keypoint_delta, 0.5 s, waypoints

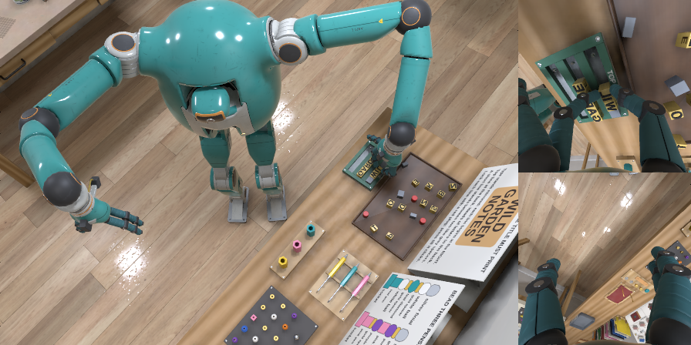R -500 1022 383, 0 100 0, 100 0 0, 126, tips 0 -75 146, 12 74 147, -12 74 147. L 233 1323 665, -10 99 9, 41 12 -90, 57, tips 0 16 146, 12 -104 128, -12 -13 148. Base. Camera 1361, -11 89 45, 99 12 0

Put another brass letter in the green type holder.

R500500500 L500500499503501492495499509t500505499i500500501m500494500 B500500500
